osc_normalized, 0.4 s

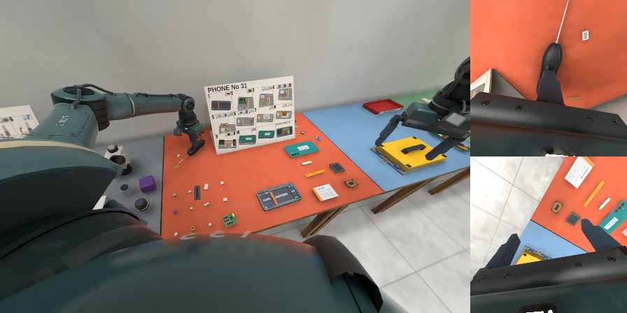R 616 -234 234, 0 0 -100, 0 100 0, 110. L 496 470 40, 0 0 -100, 4 100 0, 0. Base. Head 28 47. Camera 99 38 548, 60 32 -73, 47 -88 0

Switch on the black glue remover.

[0.002, -0.001, 0.001, 0.000, 0.000, 0.000, -1.00, -0.014, -0.002, -0.070, 0.000, 0.000, 0.000, 0.99, 0.000, 0.000, 0.000, 0.000, 0.000]
